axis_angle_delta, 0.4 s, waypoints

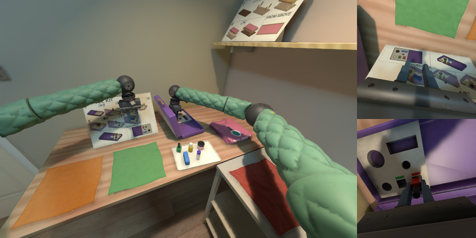R 926 -107 51, 0 0 -100, -96 -28 0, 24. L 796 164 151, 0 0 -100, -18 98 0, 32. Base. Camera 154 -12 541, 83 -13 -54, -15 -99 0

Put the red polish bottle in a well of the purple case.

right position: -0.3 -0.1 -0.5; rotation: 0.05 1.00 0.01 0.5; gripper: 0.0
left position: 0.0 0.0 0.0
